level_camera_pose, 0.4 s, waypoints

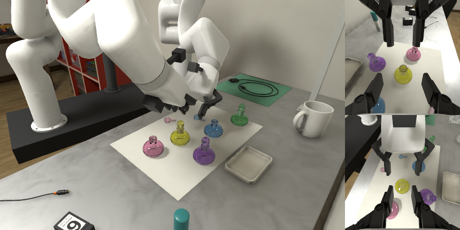R 10 258 496, 33 74 58, 87 0 -49, 38. L 49 309 562, -41 53 -74, -87 0 49, 78. Camera 401, 0 51 86, 100 -1 0
R503565374533574558587500451038 L512577391459553426413500549078

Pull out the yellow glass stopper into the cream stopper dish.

R505577379533574558587500451038 L508593383459553426413500549078
